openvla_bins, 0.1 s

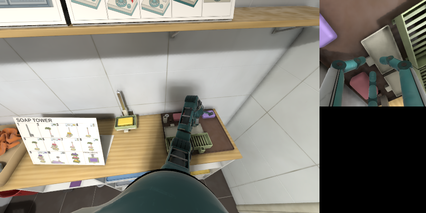R 234 107 817, 1 72 70, -80 42 -43, 40, tips 0 -29 152, 24 14 152, -25 14 152. Base. Head 10 49. Camera 1533, 0 -66 -75

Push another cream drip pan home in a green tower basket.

128 131 132 128 128 128 70 128 128 128 128 128 128 128 128 128 128 128 128 128 128
